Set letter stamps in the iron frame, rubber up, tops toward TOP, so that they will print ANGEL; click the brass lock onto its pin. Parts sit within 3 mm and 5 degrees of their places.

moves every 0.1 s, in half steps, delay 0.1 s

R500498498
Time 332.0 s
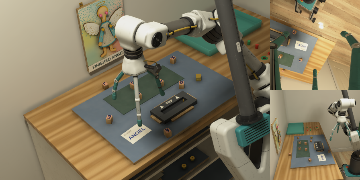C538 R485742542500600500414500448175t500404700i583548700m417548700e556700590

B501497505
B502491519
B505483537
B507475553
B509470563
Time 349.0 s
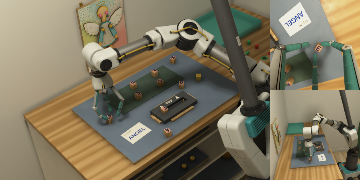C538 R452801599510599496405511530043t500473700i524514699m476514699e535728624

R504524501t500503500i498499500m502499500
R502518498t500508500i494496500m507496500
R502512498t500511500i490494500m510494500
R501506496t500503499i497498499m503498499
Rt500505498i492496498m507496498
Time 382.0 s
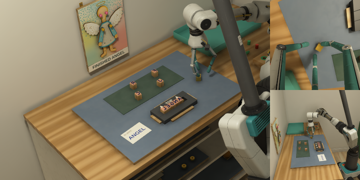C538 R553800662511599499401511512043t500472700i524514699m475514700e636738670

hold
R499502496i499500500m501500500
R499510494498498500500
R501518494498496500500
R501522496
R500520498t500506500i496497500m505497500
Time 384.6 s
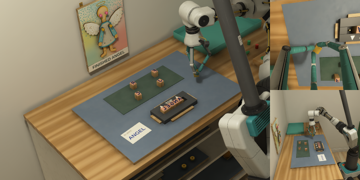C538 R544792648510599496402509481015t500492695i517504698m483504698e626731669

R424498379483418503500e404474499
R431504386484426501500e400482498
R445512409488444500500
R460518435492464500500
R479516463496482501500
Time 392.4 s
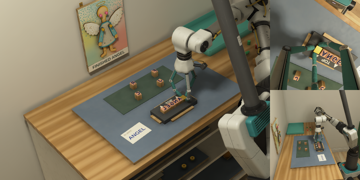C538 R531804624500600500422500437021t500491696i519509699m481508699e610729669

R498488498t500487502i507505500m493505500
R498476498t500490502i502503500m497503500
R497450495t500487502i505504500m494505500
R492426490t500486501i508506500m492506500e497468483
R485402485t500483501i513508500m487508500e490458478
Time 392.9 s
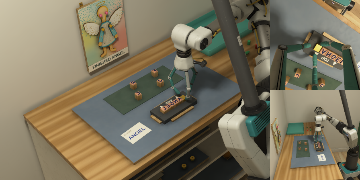C538 R530798624500600500422500437047t500472699i527515699m473515699e610726668

R478392477t500485500i511507500m489507500e481450472
R473398474t500491500i505503500m495504500
R473418474i501501500
R480448480
hold
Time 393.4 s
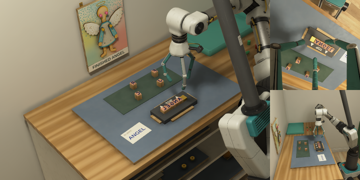C538 R525780620500600500422500437072t500458699i537521699m463522699e606717663

hold
hold
hold
hold
hold
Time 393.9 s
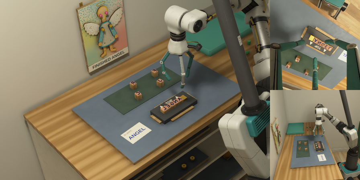C538 R525778620500600500422500437072t500457699i537521699m463522699e605716662

hold
hold
hold
hold
hold
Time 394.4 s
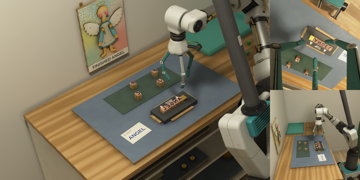C538 R525778620500600500422500437072t500457699i537521699m463522699e605716662

done
